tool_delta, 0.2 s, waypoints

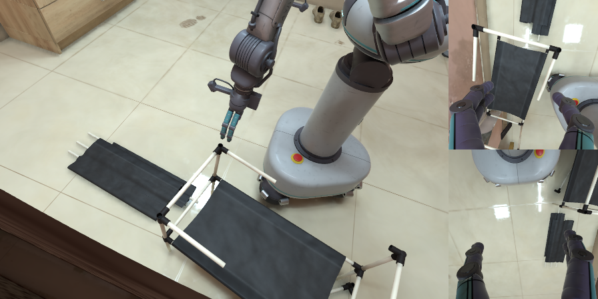R 169 356 672, 0 100 0, -37 0 -93, 83, tips 0 -50 96, 8 49 97, -8 49 97. L 54 411 362, -9 99 -9, 40 12 91, 64, tips 0 38 96, 8 -37 97, -8 -37 97. Camera 1001, 7 81 58, 100 -8 0

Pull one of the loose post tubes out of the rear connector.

L505469540509503503485t500494500i500511500m500511500
